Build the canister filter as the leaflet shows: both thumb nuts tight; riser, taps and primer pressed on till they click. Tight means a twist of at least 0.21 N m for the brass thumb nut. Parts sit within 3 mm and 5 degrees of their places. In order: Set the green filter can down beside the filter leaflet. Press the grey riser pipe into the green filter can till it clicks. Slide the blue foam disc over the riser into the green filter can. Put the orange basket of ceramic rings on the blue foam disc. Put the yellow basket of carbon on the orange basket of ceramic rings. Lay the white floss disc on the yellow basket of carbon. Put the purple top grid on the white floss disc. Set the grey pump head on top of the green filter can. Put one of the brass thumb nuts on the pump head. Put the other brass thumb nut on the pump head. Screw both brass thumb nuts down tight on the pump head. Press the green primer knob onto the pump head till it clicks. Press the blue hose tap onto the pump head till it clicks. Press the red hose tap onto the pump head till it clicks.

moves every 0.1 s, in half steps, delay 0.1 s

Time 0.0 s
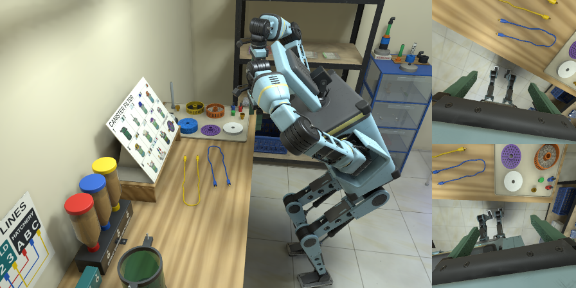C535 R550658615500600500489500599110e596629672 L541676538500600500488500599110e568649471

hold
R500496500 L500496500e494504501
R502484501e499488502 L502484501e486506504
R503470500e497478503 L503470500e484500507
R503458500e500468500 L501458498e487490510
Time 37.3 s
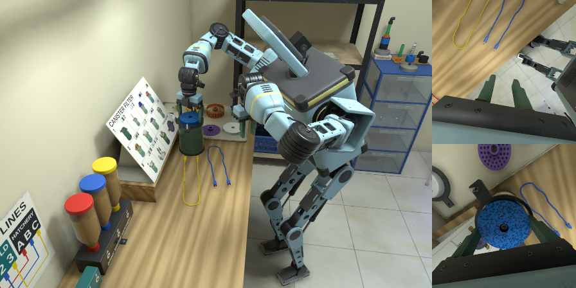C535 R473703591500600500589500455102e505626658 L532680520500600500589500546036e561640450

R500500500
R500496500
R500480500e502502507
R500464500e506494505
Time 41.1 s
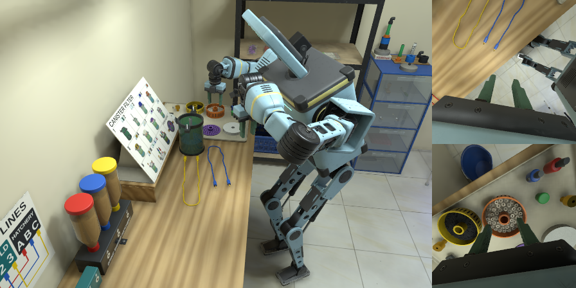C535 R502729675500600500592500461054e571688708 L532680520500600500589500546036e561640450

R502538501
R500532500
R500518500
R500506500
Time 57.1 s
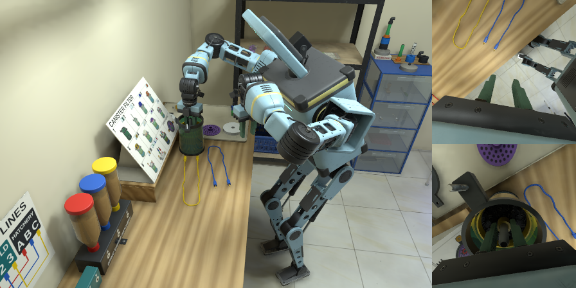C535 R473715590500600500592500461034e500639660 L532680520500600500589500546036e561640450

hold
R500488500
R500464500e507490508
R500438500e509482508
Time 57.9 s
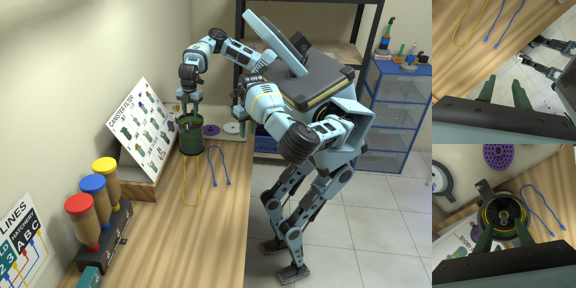C535 R473697591500600500592500461045e503633661 L532680520500600500589500546036e561640450

R500486500
hold
hold
B499501499
B494506497
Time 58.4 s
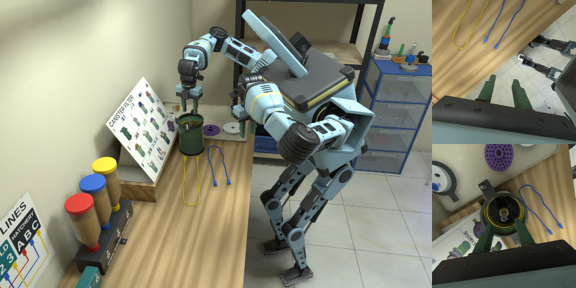C535 R473694590500600500592500461045e504631661 L532680520500600500589500546036e561640450

B485513492
B475521488
B469526485
B469526485
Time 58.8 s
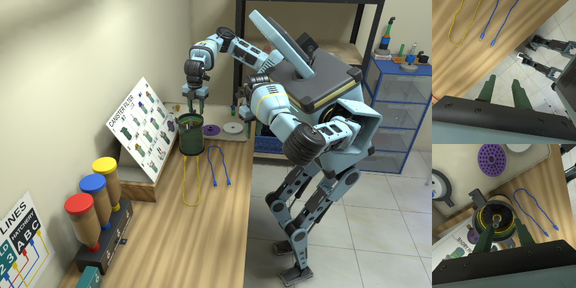C535 R482694591500600500591500459045e513631660 L540680518500600500590500543036e566640448

B475522488
B484514492
hold
hold
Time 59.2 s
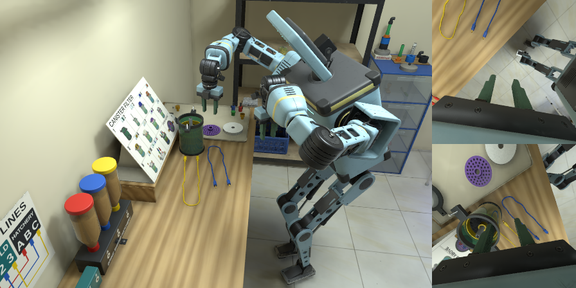C535 R496693589500600500590501456045e530631658 L551680515499600500591500540036e575640444

R508510522500500500540 B500500500
R529516541500500500540
R546526555500500500540
R550542566500500500540
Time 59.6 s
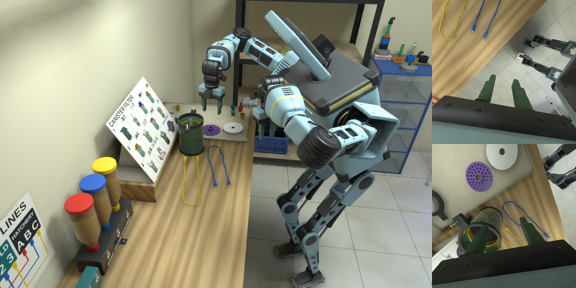C535 R499696596499600500590500456074e533632663 L551680516500600500591500540036e575641444

R546556570500500500529
R546560568e542550569
R548562564
R547564563
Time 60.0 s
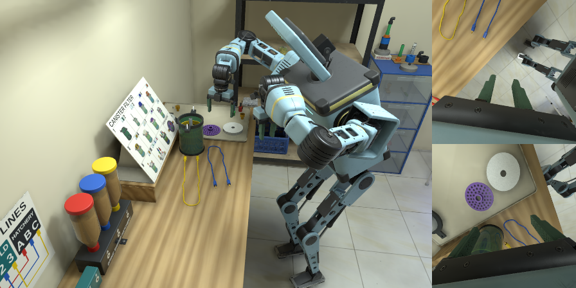C535 R510709611499600500590501456110e542641678 L550680516500600500591500540036e575641444

R544566561500500497500
R542570559
R539568557
R538564551
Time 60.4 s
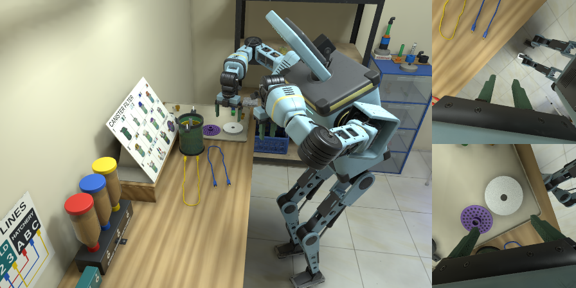C535 R520724624500600500590499456110e553653690 L551680516500600500591500540036e575641444

R532552541
R520536526
R509520515
hold
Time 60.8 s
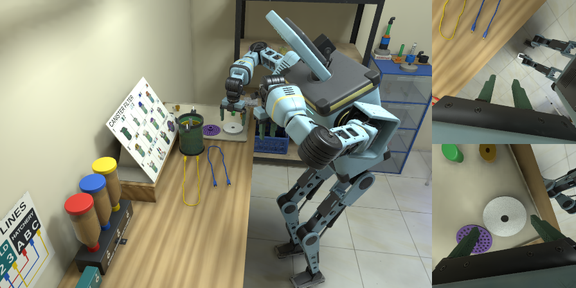C535 R525734632501600500590499456110e563662697 L551680516500600500591500540036e575641444

hold
R500500500
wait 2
R501510498
R504520495
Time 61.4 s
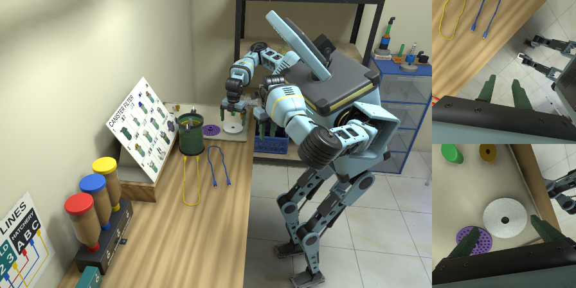C535 R525734632500600500590499456110e564662697 L551680516500600500591500540036e575641444

R503522497
R498520499
R500520500
R500520500
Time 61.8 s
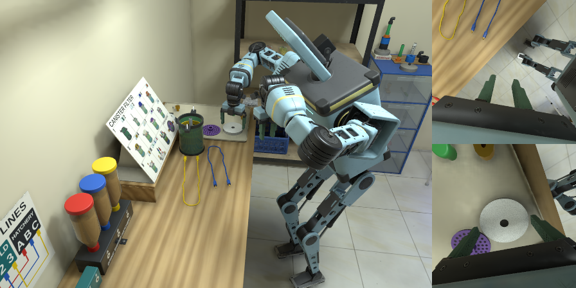C535 R526739632501600500590499456110e562662696 L551680516500600500591500540036e575640444

R500520500
R500518500
R502512501
hold
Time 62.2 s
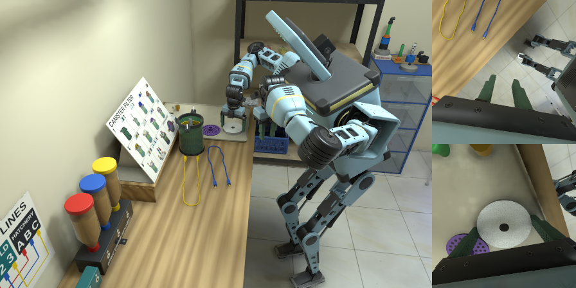C535 R526743632501600500590499456110e560661695 L551680516500600500591500540036e575640444

hold
R500498500500500500489
hold
hold
hold
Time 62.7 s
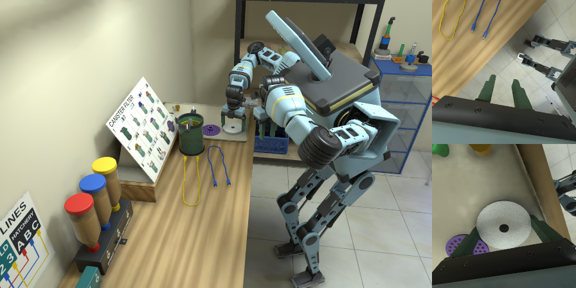C535 R526743632501600500590499456103e560661695 L551680516500600500591500540036e575640444

hold
hold
R498476499
R495450496
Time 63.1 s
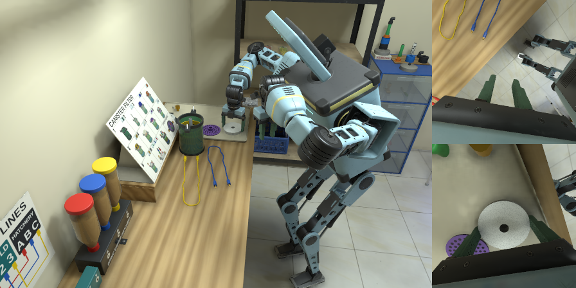C535 R526743632501600500590499456099e560661695 L551680516500600500591500540036e575641444

R488426493
R479412488
R468408482e479474491
R459412477
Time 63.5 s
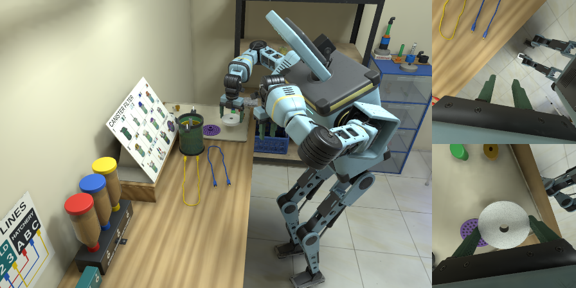C535 R522725630500600500590500456099e562659696 L551680516500600500591500540036e575641444

R454420474
R447422470
R441428465
R436434462
